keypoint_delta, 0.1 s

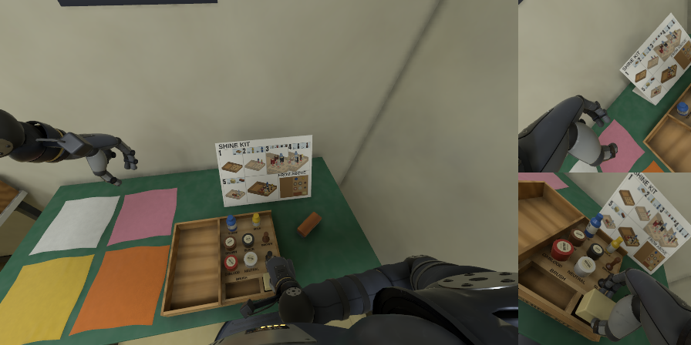R 46 671 137, 0 100 -2, -16 2 99, 40, tips 15 17 124, 24 72 125, 7 72 125, -10 43 56, -22 42 51. L -332 338 297, 0 100 0, -13 0 -99, 36, tips 15 -21 125, 24 -72 125, 6 -72 126, -10 -40 66, -21 -39 59. Base. Head -12 49. Camera 760, 0 75 66, 100 0 0

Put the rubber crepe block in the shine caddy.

R498506499497500515502500485t501510498i500495499m500496498r500500500l500500500 L500500500t500500500r500500500l500500500 B500500500
